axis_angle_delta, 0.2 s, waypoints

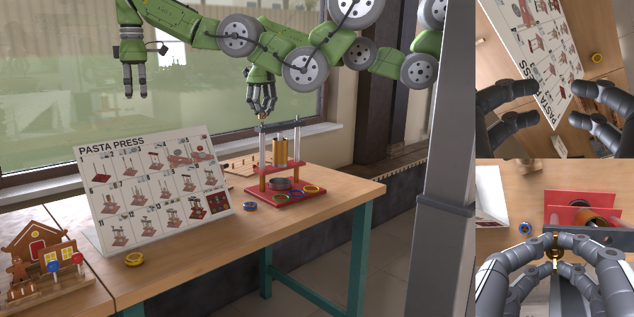R 502 89 301, 0 -1 -100, -1 -100 1, 0, tips 19 -6 146, 18 8 146, -18 7 146, -18 -8 146. L 532 510 383, -1 2 -100, -91 42 1, 29, tips 19 23 131, 18 -23 131, -18 -23 131, -18 23 130. Base. Camera -425 931 509, 75 -60 -28, -63 -78 -2

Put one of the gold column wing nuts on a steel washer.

right position: 0.0 0.0 -0.9; rotation: -0.80 -0.60 -0.06 0.1; thumb: 0.0 2.0 -1.2; index: 0.0 -3.1 -1.9; middle: 0.0 -2.9 -1.9; ring: 0.0 2.9 -1.8
left position: 0.0 0.0 0.0; gripper: 3.0; index: 0.0 0.0 0.0; middle: 0.0 0.1 0.0; ring: 0.0 0.0 0.0
base: 0.0 0.0 0.0
